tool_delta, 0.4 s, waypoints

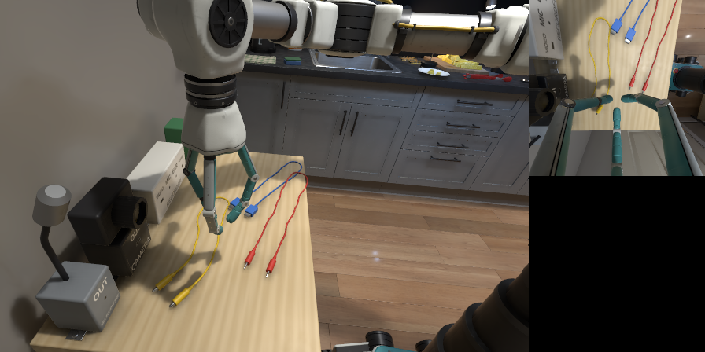R -52 322 325, 2 100 1, 83 -1 -55, 19, tips 0 -16 200, 14 8 199, -14 8 199. Camera 445, 4 58 82, 100 -6 0

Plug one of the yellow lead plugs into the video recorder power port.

R449494555502499487501t500500500i501501500m499501500
